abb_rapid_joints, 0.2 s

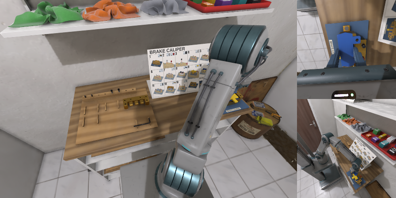R joints 38 28 -24 92 13 63 -156, 357 -436 120, 0 1 -100, 100 0 0, 35. Torso joints 461. Base. Head -15 49. Camera -1 129 610, 64 -17 -75, -26 -96 0
MoveAbsJ [38.2,28.1,-24.3,91.8,12.7,63.2,-155.7], vmax, fine, tool0;
g_MoveTo 35.2;
Set_torso [461.3];
Set_base [0.0,0.0,0.0];
Set_head [-15.2,48.6];

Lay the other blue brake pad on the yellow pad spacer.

MoveAbsJ [40.9,32.3,-25.5,86.9,14.8,64.3,-159.3], vmax, fine, tool0;
g_MoveTo 0.4;
Set_torso [462.3];
Set_base [0.0,0.1,0.0];
Set_head [-15.1,48.6];
